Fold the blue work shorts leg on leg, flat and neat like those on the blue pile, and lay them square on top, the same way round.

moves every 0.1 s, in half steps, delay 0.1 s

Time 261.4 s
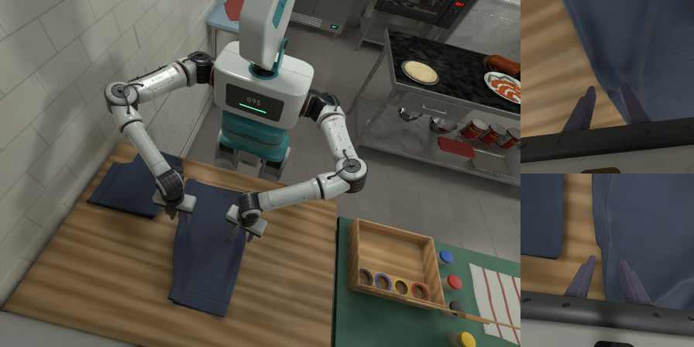C556 R457730343500600500598500479045e413643401 L516730329501600500407501537045e585639347

L500502504498472501500
L499502503498482501500
hold
hold
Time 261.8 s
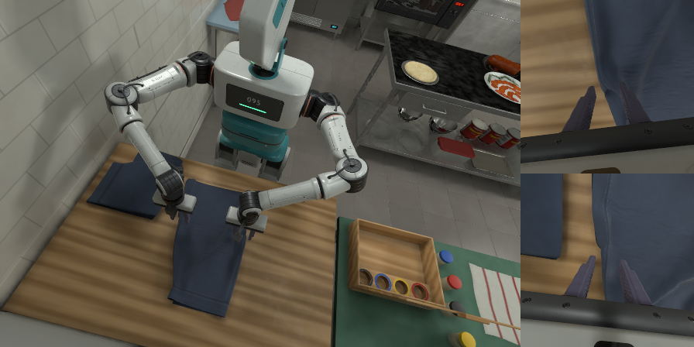C556 R457730343500600500598500480045e413643401 L516730330501600499402501520045e585638347

R502504499500498500527 L502504499500500500494
R502508499499498498500 L502508499501500502500
R504512498499498498500 L502512499
R504514498499496498500e503504497 L501514497502500504500
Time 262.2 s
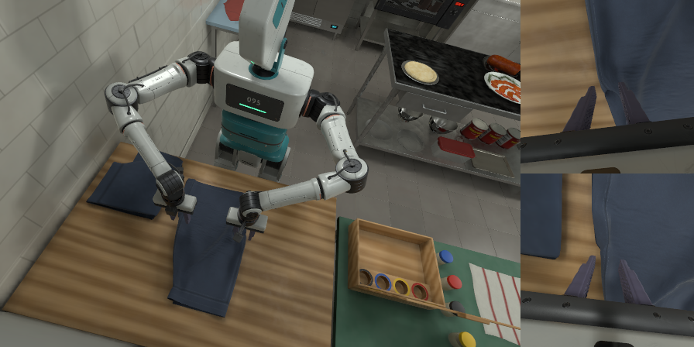C556 R457731343501600500598499480045e413644401 L517731330500600500402500520039e586639347

R504516498501494497500e505502496 L503516497502500504500
R503516497500496496500 L504516498502500504500
R505514496498496496500 L504516498502500504500
R504512498499496498500 L501514497500500504500
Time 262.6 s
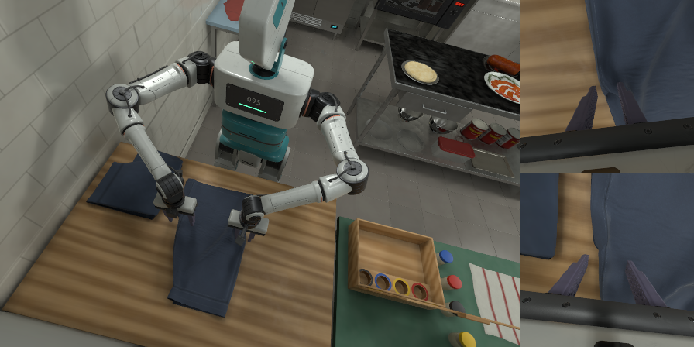C556 R458734342503600500599497484072e414645400 L517735330497600501402497520039e587642347

R504512498499496498500 L501512497
R503510497 L502510499501500502500
R502504499499498498500
hold
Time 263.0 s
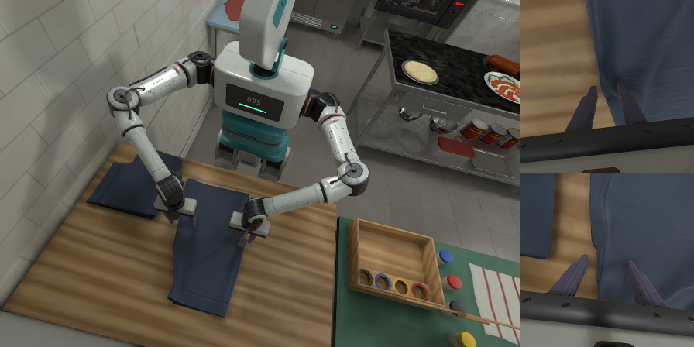C556 R459737342504600499599495487072e414646400 L518737329495600501402495520039e588643347

R498500501 L500500500
hold
hold
L498502501
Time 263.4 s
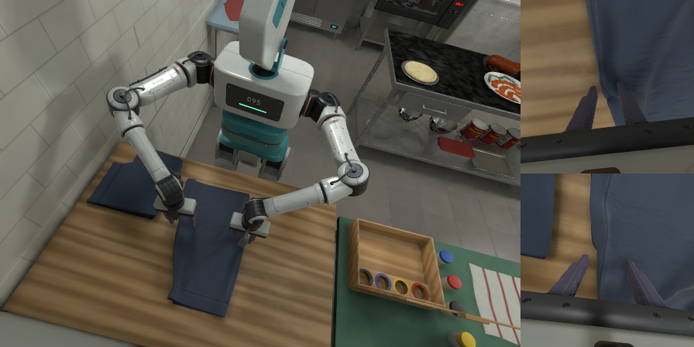C556 R458737342505600499599495487072e413646400 L518737329495600501402495520039e589643347

L497504499501502502500
L499504498
L500504500
hold
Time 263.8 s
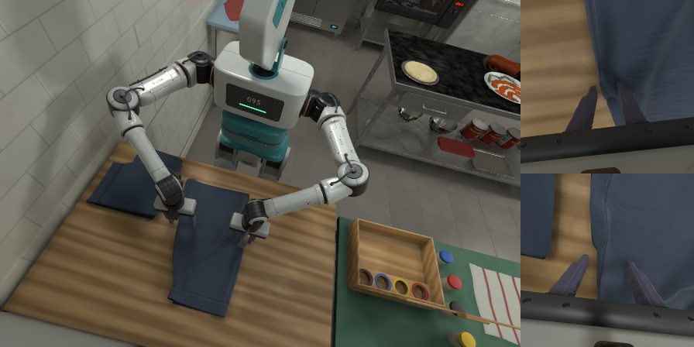C556 R458737342505600499599495487072e413646400 L517738329494600502402494521039e589644347

L500504500
L500504500
L500504500
L500504500
